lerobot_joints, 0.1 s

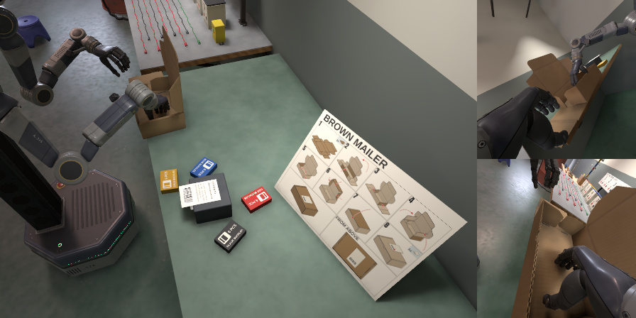R joints 36 44 -58 85 62 -79 -41, 506 -91 17, 1 0 -100, 35 94 0, 67, tips 15 7 124, 21 89 125, 5 89 125, -12 91 122, -28 91 108. L joints 26 1 15 105 79 -95 -73, 410 206 60, 41 -51 -76, -50 57 -66, 47, tips 15 -16 124, 21 -78 125, 4 -78 125, -12 -78 122, -28 -80 109. Torso joints 500. Base. Camera 517 -1041 838, 21 61 -77, 94 -33 0
{"right_j1.pos": 35.6, "right_j2.pos": 44.0, "right_j3.pos": -57.9, "right_j4.pos": 85.0, "right_j5.pos": 62.3, "right_j6.pos": -79.4, "right_j7.pos": -41.2, "right_grip.pos": 69, "right_thumb_x.pos": 14.8, "right_thumb_y.pos": 7.3, "right_thumb_z.pos": 124.5, "right_index_x.pos": 21.2, "right_index_y.pos": 88.7, "right_index_z.pos": 125.4, "right_middle_x.pos": 4.5, "right_middle_y.pos": 89.1, "right_middle_z.pos": 124.9, "right_ring_x.pos": -12.5, "right_ring_y.pos": 91.2, "right_ring_z.pos": 121.6, "right_little_x.pos": -27.6, "right_little_y.pos": 91.3, "right_little_z.pos": 108.5, "left_j1.pos": 26.2, "left_j2.pos": 0.8, "left_j3.pos": 15.2, "left_j4.pos": 105.1, "left_j5.pos": 78.6, "left_j6.pos": -95.0, "left_j7.pos": -73.4, "left_grip.pos": 49, "left_thumb_x.pos": 15.1, "left_thumb_y.pos": -15.8, "left_thumb_z.pos": 124.2, "left_index_x.pos": 20.9, "left_index_y.pos": -77.6, "left_index_z.pos": 125.3, "left_middle_x.pos": 4.2, "left_middle_y.pos": -77.8, "left_middle_z.pos": 125.1, "left_ring_x.pos": -12.1, "left_ring_y.pos": -78.4, "left_ring_z.pos": 121.7, "left_little_x.pos": -27.6, "left_little_y.pos": -80.4, "left_little_z.pos": 109.4, "t1.pos": 500.2, "forward.pos": 0.0, "left.pos": 0.0, "turn_left.pos": 0.0}

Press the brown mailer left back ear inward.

{"right_j1.pos": 35.4, "right_j2.pos": 43.7, "right_j3.pos": -58.7, "right_j4.pos": 83.9, "right_j5.pos": 61.4, "right_j6.pos": -79.4, "right_j7.pos": -41.4, "right_grip.pos": 74, "right_thumb_x.pos": 15.1, "right_thumb_y.pos": 4.6, "right_thumb_z.pos": 124.5, "right_index_x.pos": 21.2, "right_index_y.pos": 89.5, "right_index_z.pos": 125.9, "right_middle_x.pos": 4.4, "right_middle_y.pos": 90.2, "right_middle_z.pos": 125.7, "right_ring_x.pos": -12.4, "right_ring_y.pos": 90.7, "right_ring_z.pos": 121.6, "right_little_x.pos": -27.8, "right_little_y.pos": 92.7, "right_little_z.pos": 108.4, "left_j1.pos": 22.6, "left_j2.pos": 2.0, "left_j3.pos": 11.8, "left_j4.pos": 113.4, "left_j5.pos": 68.6, "left_j6.pos": -89.7, "left_j7.pos": -57.9, "left_grip.pos": 50, "left_thumb_x.pos": 15.1, "left_thumb_y.pos": -14.8, "left_thumb_z.pos": 124.2, "left_index_x.pos": 20.9, "left_index_y.pos": -78.1, "left_index_z.pos": 125.3, "left_middle_x.pos": 4.2, "left_middle_y.pos": -78.3, "left_middle_z.pos": 125.1, "left_ring_x.pos": -12.1, "left_ring_y.pos": -79.5, "left_ring_z.pos": 121.7, "left_little_x.pos": -27.7, "left_little_y.pos": -80.6, "left_little_z.pos": 109.4, "t1.pos": 499.5, "forward.pos": 0.0, "left.pos": 0.0, "turn_left.pos": 0.0}
